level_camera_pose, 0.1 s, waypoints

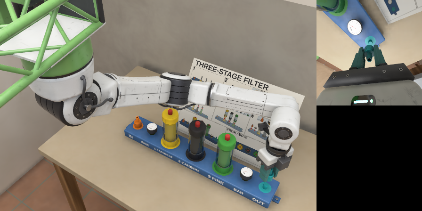R 323 890 636, -1 100 -1, 90 1 44, 29. Base. Camera 1002, -2 68 74, 100 3 0
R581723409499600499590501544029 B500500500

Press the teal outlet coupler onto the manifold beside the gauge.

R582726410499600500590501543017
